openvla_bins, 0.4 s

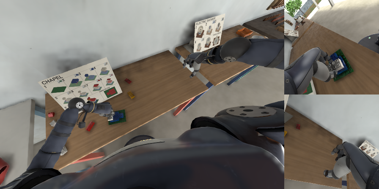R 253 -131 524, -1 50 87, -30 -83 47, 39, tips 15 10 125, 15 84 126, 6 43 74, -10 41 66, -21 39 60. L -222 142 649, 0 50 87, -98 18 -11, 15, tips 15 -27 124, 16 -68 125, 6 -45 63, -10 -42 56, -22 -42 51. Base. Head -17 60. Camera 706, 0 -50 -87

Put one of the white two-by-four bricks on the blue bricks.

128 128 128 128 128 128 103 128 128 128 128 128 128 128 128 128 128 128 128 128 128 128 129 130 135 128 125 124 0 128 128 128 128 128 128 128 128 128 128 128 128 128 128 128 128 128 128 128 128
